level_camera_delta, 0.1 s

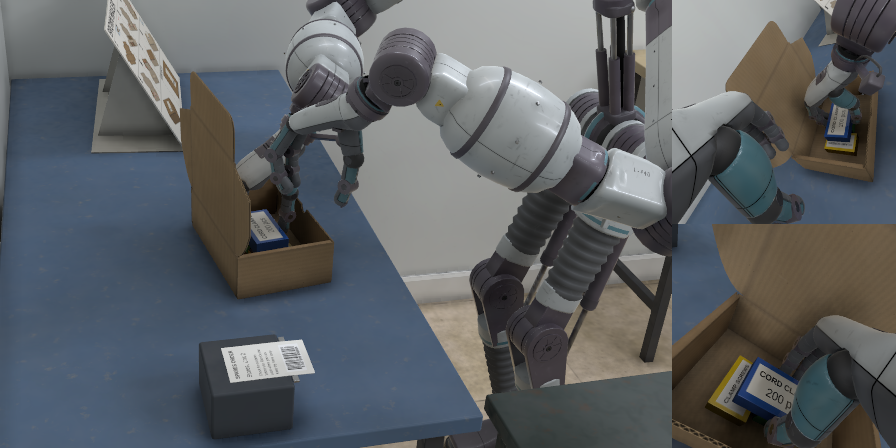R -81 825 1460, 1 100 0, -92 1 -40, 57, tips 21 18 153, 30 94 155, 6 95 155. L 10 654 1289, -5 100 -2, 89 4 -45, 62, tips 21 -17 153, 30 -99 155, 6 -99 154. Base. Camera 877, 3 49 87, 100 -6 0

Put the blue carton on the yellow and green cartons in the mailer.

R500491500500500500507t500495500i500505500m500505500 L491492504500518504501t500500500i500499500m500500500 B500500500
